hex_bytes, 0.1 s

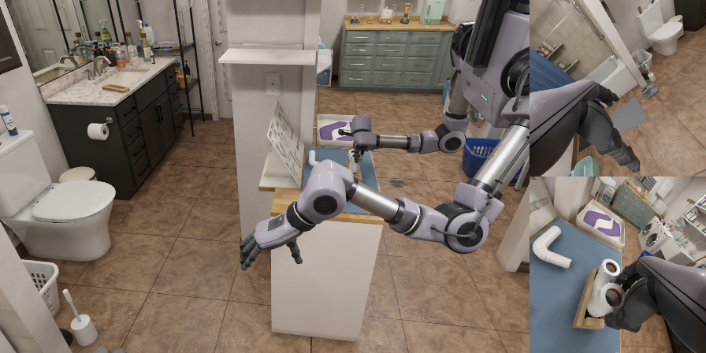R 399 765 1345, 1 100 0, 43 0 90, 45, tips 14 16 124, 23 78 126, 5 73 125, -12 43 56, -28 40 51. L 9 588 576, 0 100 0, 99 0 -14, 96, tips 15 12 123, 26 -105 124, 5 -106 125, -16 -106 122, -40 -102 103. Base. Camera 919, -1 54 84, 100 2 0

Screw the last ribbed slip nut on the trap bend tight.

800800800800800800AB37D87B28008008368008008197FF800800800800800800800800800800800800000800800800800800800800800800800800800800800800800800800
